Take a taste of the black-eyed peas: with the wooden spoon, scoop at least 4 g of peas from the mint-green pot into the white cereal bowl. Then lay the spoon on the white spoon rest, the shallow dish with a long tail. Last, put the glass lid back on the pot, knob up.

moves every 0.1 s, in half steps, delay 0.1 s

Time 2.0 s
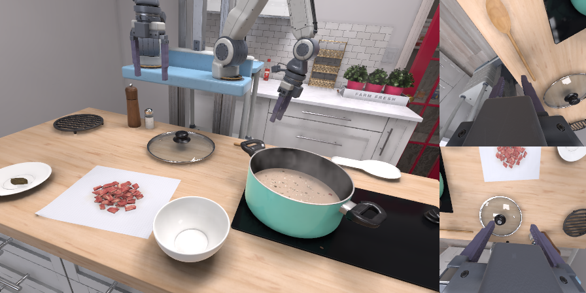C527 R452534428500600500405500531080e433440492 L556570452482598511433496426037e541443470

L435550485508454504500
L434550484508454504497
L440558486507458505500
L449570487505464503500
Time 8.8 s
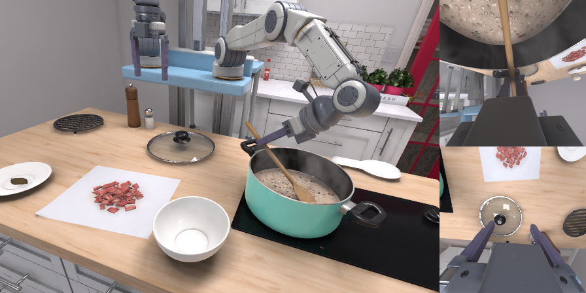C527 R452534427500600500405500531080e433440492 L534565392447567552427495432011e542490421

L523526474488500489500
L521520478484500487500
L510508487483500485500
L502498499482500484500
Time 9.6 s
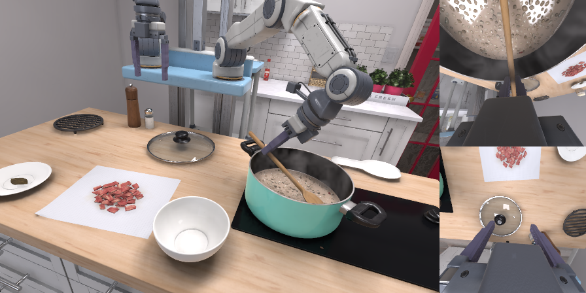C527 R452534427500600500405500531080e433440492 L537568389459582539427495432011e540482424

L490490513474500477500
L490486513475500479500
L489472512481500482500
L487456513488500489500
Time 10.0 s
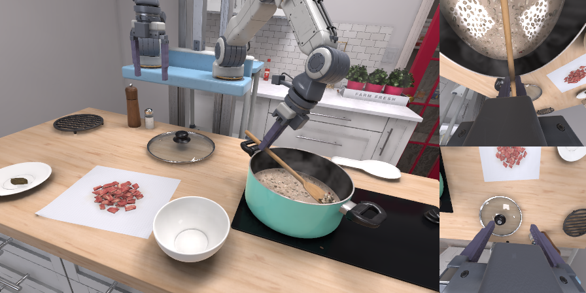C527 R452534427500600500405500531080e433440492 L535567391470592526426495433011e535468431

L489450512
L492454509
L495470507
hold
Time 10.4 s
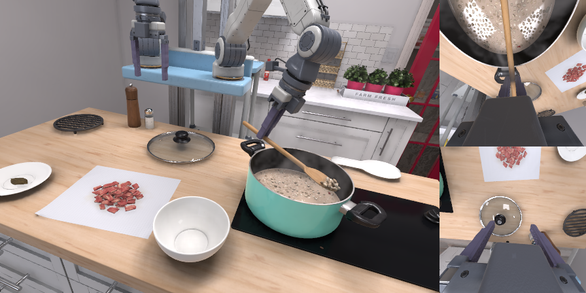C527 R452534427500600500405500531080e433440492 L533559393473594523426495433011e531460437

hold
hold
hold
hold
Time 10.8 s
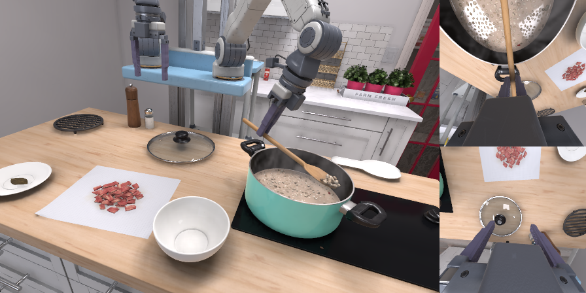C527 R452534427500600500405500531080e433440492 L533558394473593523426495433011e531459438

L500500500499500498500
hold
hold
hold
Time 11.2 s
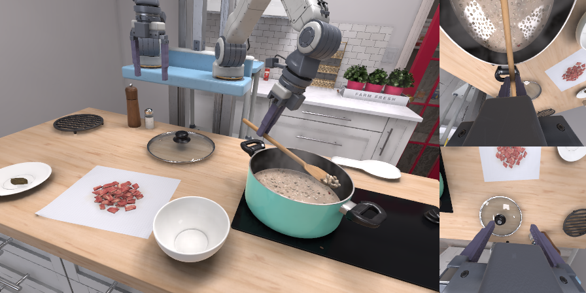C527 R452534427500600500405500531080e433440492 L533558394473594523426495433011e530458438

hold
hold
hold
hold
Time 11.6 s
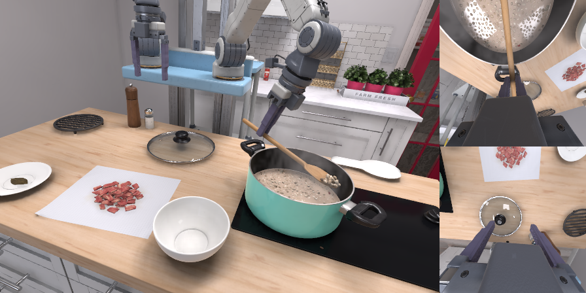C527 R452534427500600500405500531080e433440492 L533558394474594523426495433011e530458438

hold
hold
hold
hold
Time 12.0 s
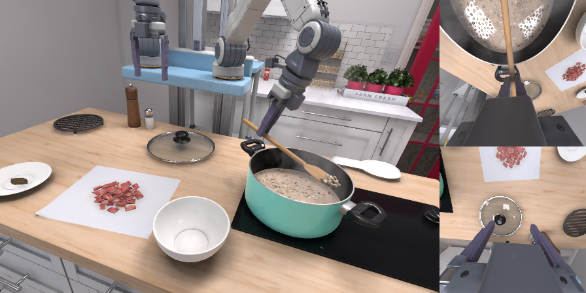C527 R452534427500600500405500531080e433440492 L533558394473594523426495433011e530458438

hold
hold
hold
hold
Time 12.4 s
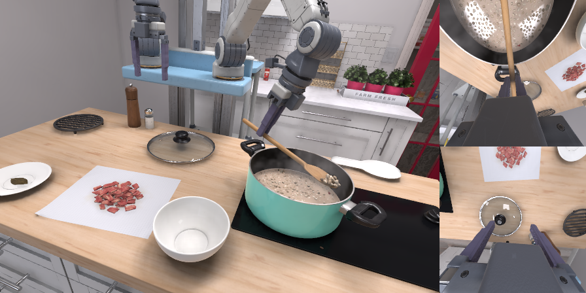C527 R452534427500600500405500531080e433440492 L533558394473594523426495433011e530458438

hold
hold
hold
hold
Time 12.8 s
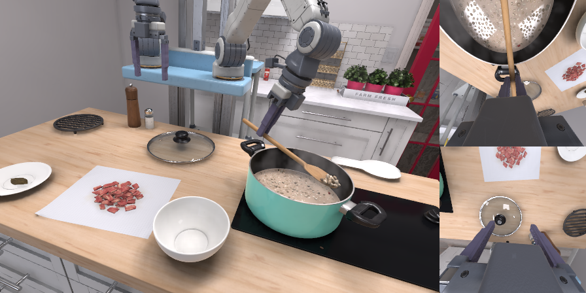C527 R452534427500600500405500531080e433440492 L533558394473594523426495433011e530458438

hold
hold
hold
hold
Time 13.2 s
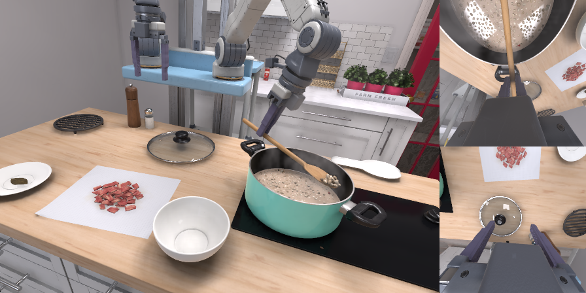C527 R452534427500600500405500531080e433440492 L533558394473594523426495433011e530458438

hold
hold
hold
hold
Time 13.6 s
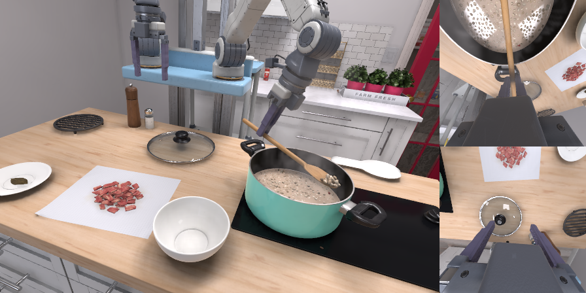C527 R452534427500600500405500531080e433440492 L533558394473594523426495433011e530458438

hold
hold
hold
hold
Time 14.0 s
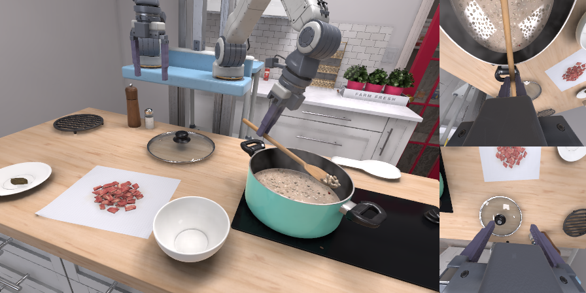C527 R452534427500600500405500531080e433440492 L533558394473594523426495433011e530458438

hold
hold
hold
hold
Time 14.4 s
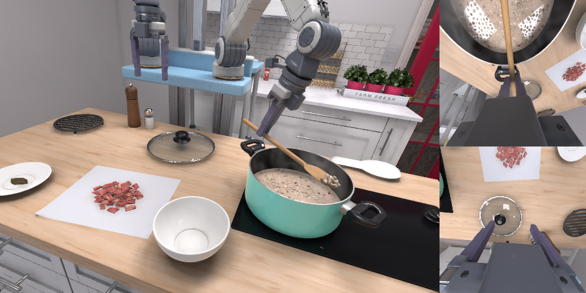C527 R452534427500600500405500531080e433440492 L533558394473594523426495433011e530458438

hold
hold
hold
hold
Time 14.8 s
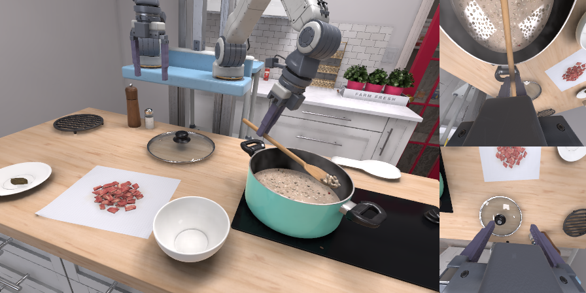C527 R452534427500600500405500531080e433440492 L533558394473594523426495433011e530458438

hold
hold
L498494501495500491500
L494490502491502482500
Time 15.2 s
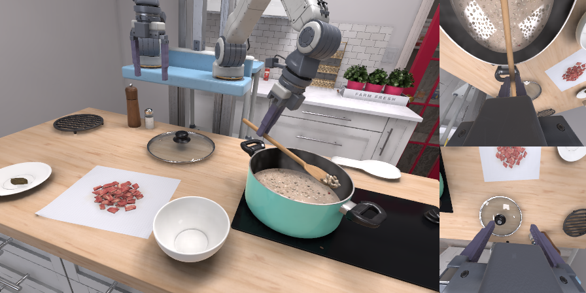C527 R452534427500600500405500531080e433440492 L533558394474594523426495433011e530458438

L480488503487508477500
L464488503489516480500
L449492500493522488500
L436494497498526494500
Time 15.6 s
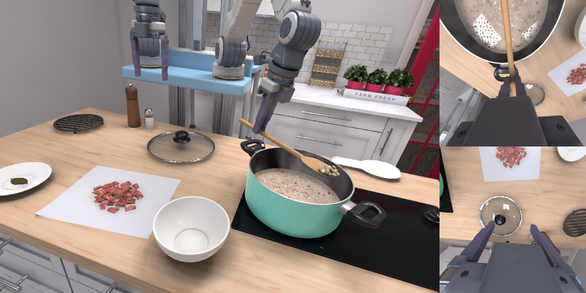C527 R452534427500600500405500531080e433440492 L529556394486597518422500437011e525454442

L432496495500528500500
L430498492501530502500
L433500490501530502500
L434502488501530502500
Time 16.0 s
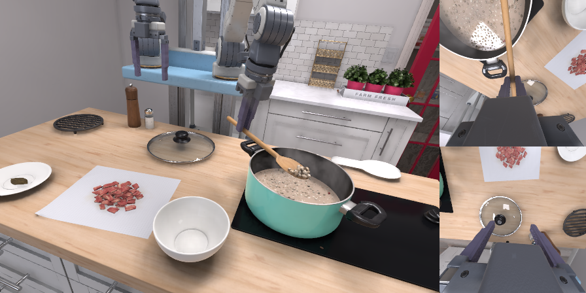C527 R452534427500600500405500531080e433440492 L517556393490597520412501453011e517453441

L436508487501528502500
L438514486501528502500
L439522485500530500500
L441528483500530500500
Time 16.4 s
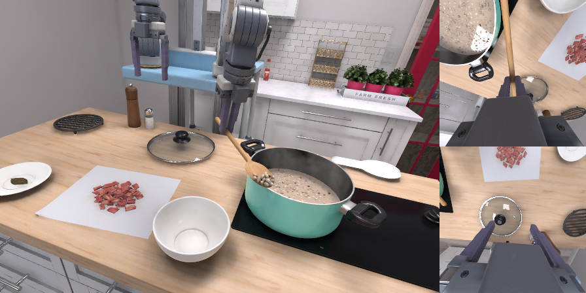C527 R452534427500600500405500531080e433440492 L507557391493597522406501466011e513455439

L444536481500530500500
L447542478501528502500
L451546477501528502500
L454544478501526502500
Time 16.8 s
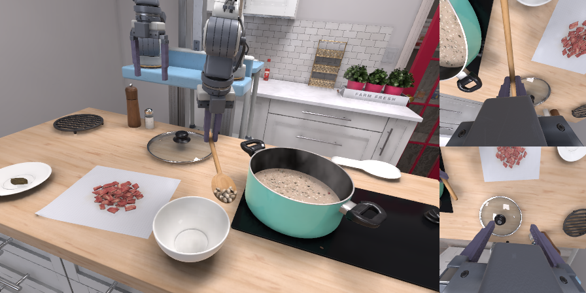C527 R452534427500600500405500531080e433440492 L498563387497597524401501483011e507460434

L462536481500522500500
L472526487500516500500
L485514491
L495506497498504501500
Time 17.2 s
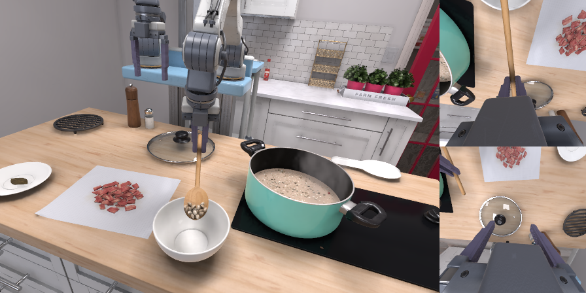C527 R452534427500600500405500531080e433440492 L492569384500597525400501496011e502466429

L499500498
hold
hold
hold
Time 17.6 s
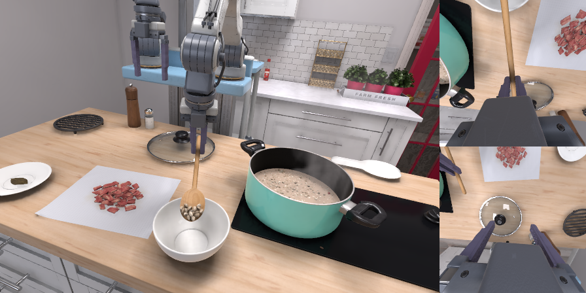C527 R452534427500600500405500531080e433440492 L491570384499597524400500497011e501467429

hold
hold
hold
hold
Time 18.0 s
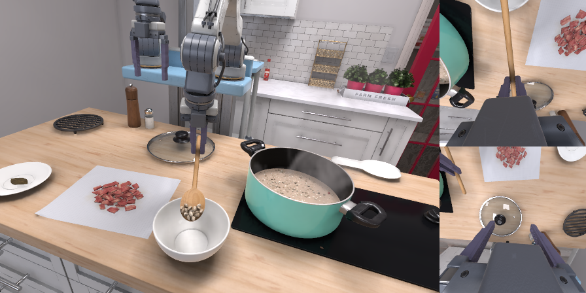C527 R452534427500600500405500531080e433440492 L491570384499597524400500497011e501467429

hold
hold
hold
hold
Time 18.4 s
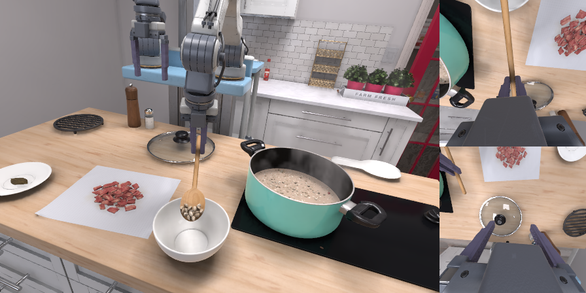C527 R452534427500600500405500531080e433440492 L491570384499597524400500497011e501467429

hold
hold
hold
hold
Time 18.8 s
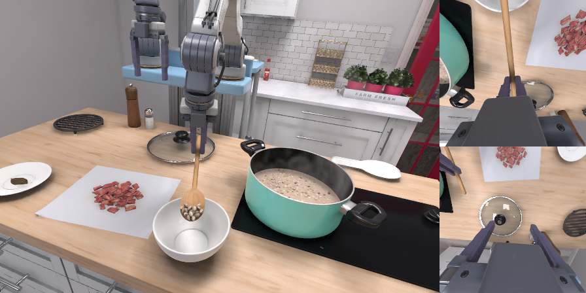C527 R452534427500600500405500531080e433440492 L491570384499597524400500497011e501467429

hold
hold
hold
hold
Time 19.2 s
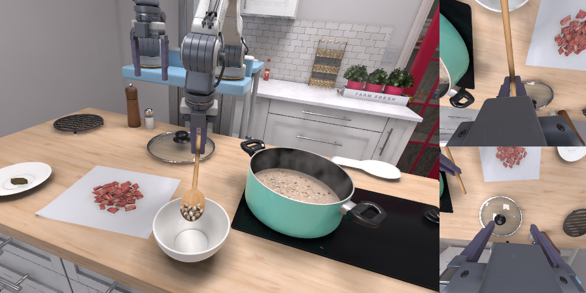C527 R452534427500600500405500531080e433440492 L491570384499597524400500497011e501467429

hold
hold
hold
hold
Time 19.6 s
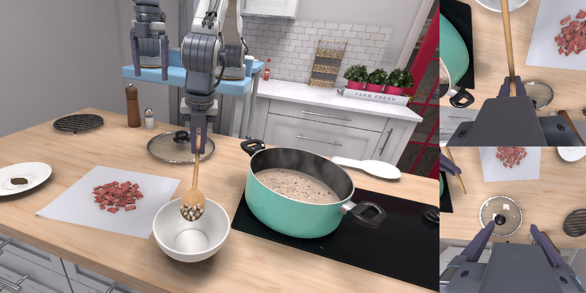C527 R452534427500600500405500531080e433440492 L491570384499597524400500497011e501467429

hold
hold
hold
hold
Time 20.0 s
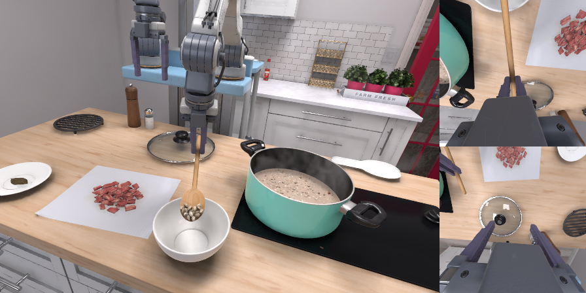C527 R452534427500600500405500531080e433440492 L491570384499597524400500497011e501467429

hold
hold
hold
hold
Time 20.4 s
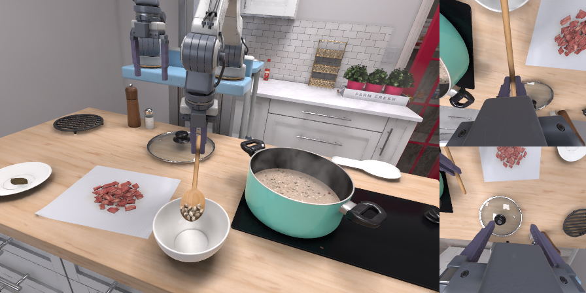C527 R452534427500600500405500531080e433440492 L491570384499597524400500497011e501467429

hold
hold
hold
hold
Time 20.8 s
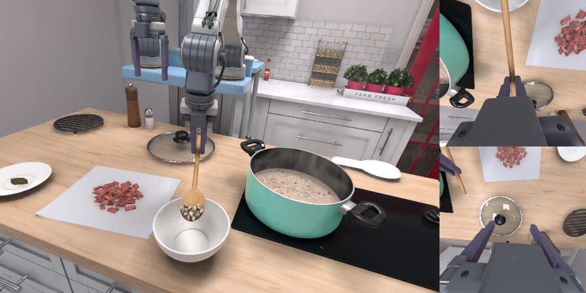C527 R452534427500600500405500531080e433440492 L491570384499597524400500497011e501467429

hold
hold
hold
hold
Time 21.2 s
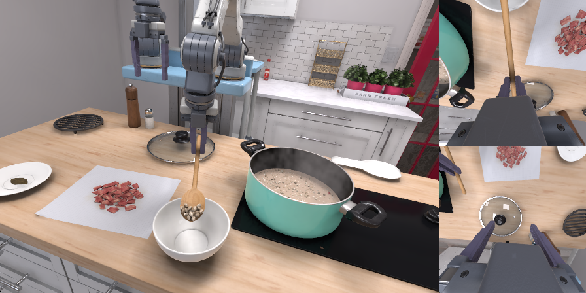C527 R452534427500600500405500531080e433440492 L491570384499597524400500497011e501467429

hold
hold
hold
hold
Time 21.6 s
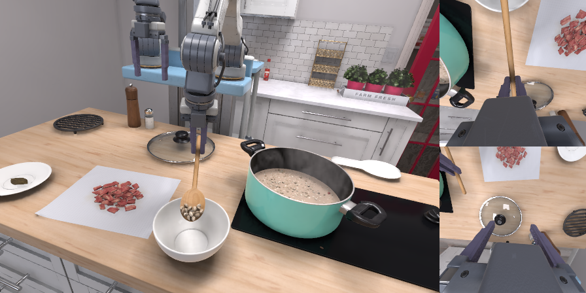C527 R452534427500600500405500531080e433440492 L491570384499597524400500497011e501467429

hold
hold
hold
L496498498503498510500
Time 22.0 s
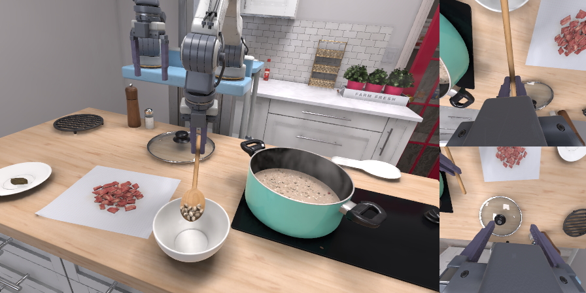C527 R452534427500600500405500531080e433440492 L491570384499597524400500497011e501467429

L493494498506494523500
L490492497510490535500
L489490496511488543500
L489490496512488547500
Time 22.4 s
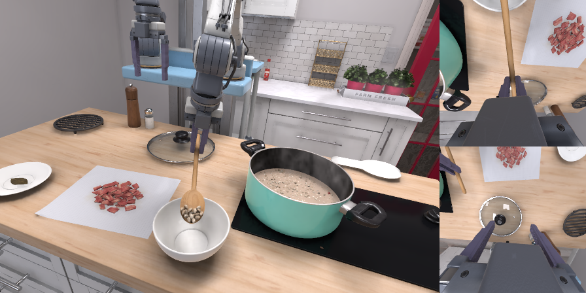C527 R452534427500600500405500531080e433440492 L490569384486595528401487493011e504468428

L491490495512488547500
L492488493512488547500
L493488495512488547500
L495488494512488547500
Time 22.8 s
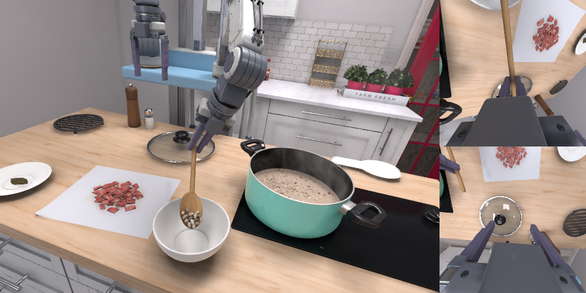C527 R452534427500600500405500531080e433440492 L488567383459585532409462485011e512472424

L498490494512488547500
L499490493511488545500
L501490492511488545500
L502490493511490543500
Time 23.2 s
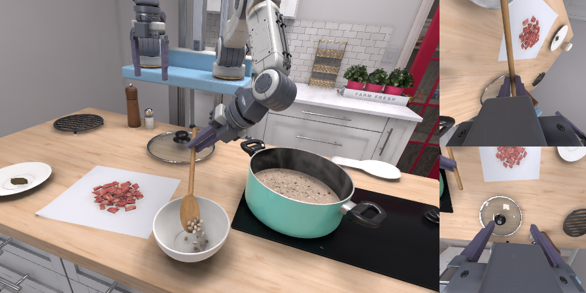C527 R452534427500600500405500531080e433440492 L488565382435569534424440476011e520479421

L502492493510492538500
L502494496507494525500
hold
L502498499501498504500
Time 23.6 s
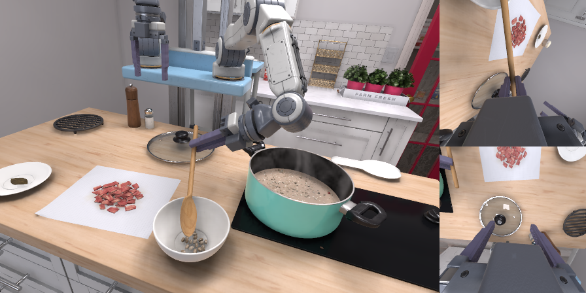C527 R452534427500600500405500531080e433440492 L488564381422552533438428469011e527487418

hold
L500500500
hold
hold
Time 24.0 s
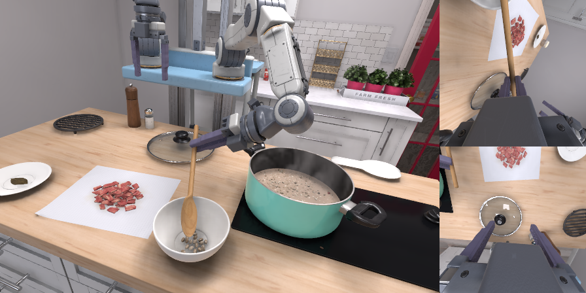C527 R452534427500600500405500531080e433440492 L489564381421551533439427468011e527488418

hold
L498500501
hold
hold
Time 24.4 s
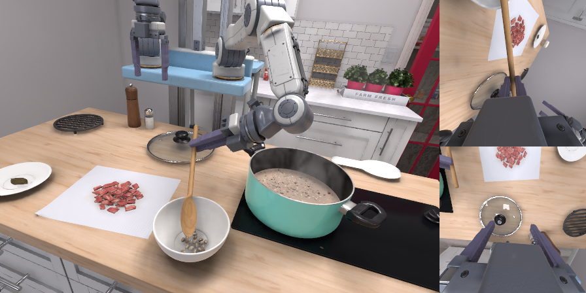C527 R452534427500600500405500531080e433440492 L488564381421551533439427468011e527488418

hold
hold
hold
hold
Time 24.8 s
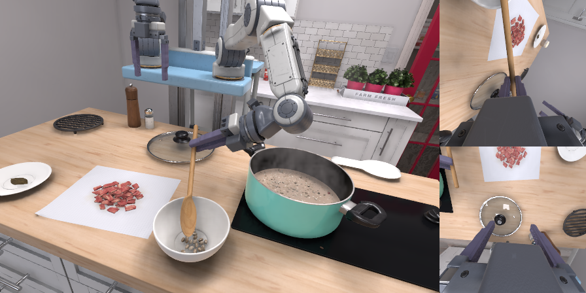C527 R452534427500600500405500531080e433440492 L488564381421551533439427468011e527488418

hold
hold
hold
hold
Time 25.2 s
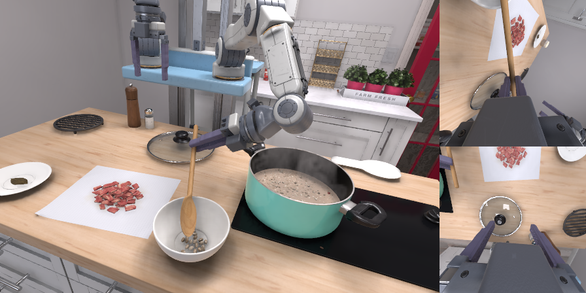C527 R452534427500600500405500531080e433440492 L488564381421551533439427468011e527488418

hold
hold
hold
hold
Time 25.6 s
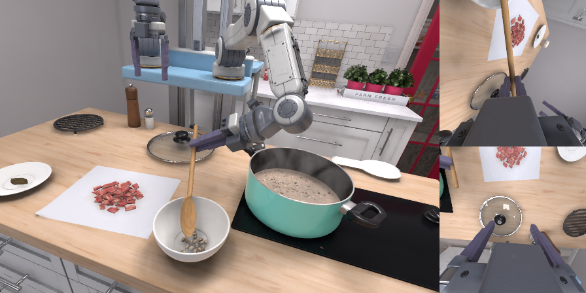C527 R452534427500600500405500531080e433440492 L488564381421551533439427468011e527488418

hold
hold
hold
hold
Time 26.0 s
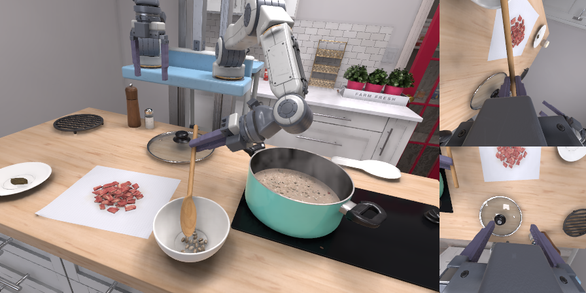C527 R452534427500600500405500531080e433440492 L488564381421551533439427468011e527488418

hold
hold
hold
hold
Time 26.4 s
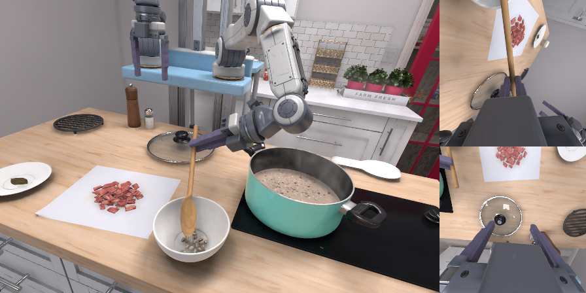C527 R452534427500600500405500531080e433440492 L488564381421551533439427468011e527488418

hold
hold
hold
hold
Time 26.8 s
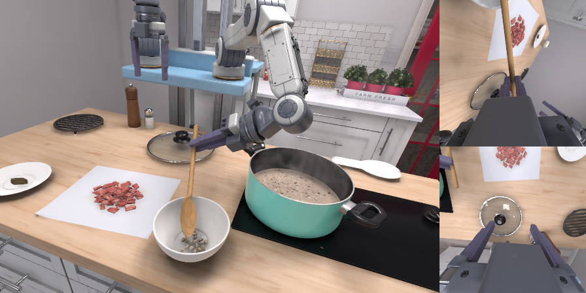C527 R452534427500600500405500531080e433440492 L488564381421551533439427468011e527488418

hold
hold
hold
hold
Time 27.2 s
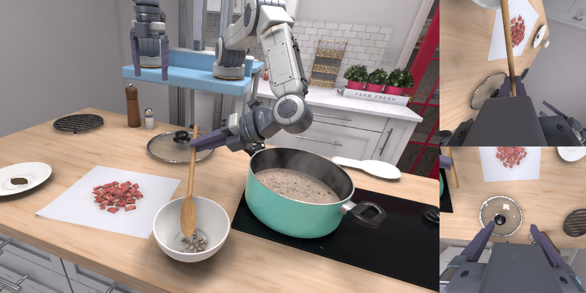C527 R452534427500600500405500531080e433440492 L488564381421551533439427468011e527488418

hold
hold
hold
hold
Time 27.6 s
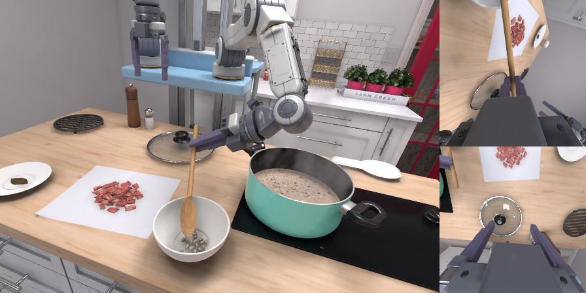C527 R452534427500600500405500531080e433440492 L488564381421551533439427468011e527488418

hold
hold
hold
hold
